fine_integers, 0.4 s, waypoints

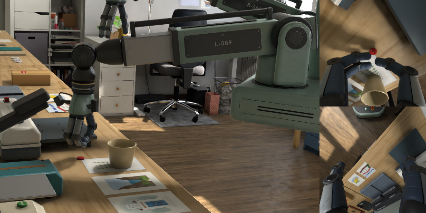R 612 31 306, 0 0 -100, 0 100 0, 126, tips 0 -75 146, 12 74 147, -12 74 147. L 512 402 37, 0 0 -100, 0 -100 0, 6, tips 0 13 129, 12 -11 130, -12 -9 130. Camera -162 1583 486, 35 -91 -24, -92 -38 6
61166,3135,30598,7,31405,-7,12610,0,-7487,14559,1151,7361,14675,-1152,7361,14675,51234,40236,3682,31386,-2,2,605,0,1289,12883,1152,-1108,12979,-1152,-944,13002

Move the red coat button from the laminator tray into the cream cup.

61160,3133,30593,7,31404,-8,12610,0,-7487,14559,1152,7360,14675,-1151,7360,14675,51191,40177,-574,31386,-3,5,2924,0,2320,12925,1152,-2235,13037,-1152,-2273,13090
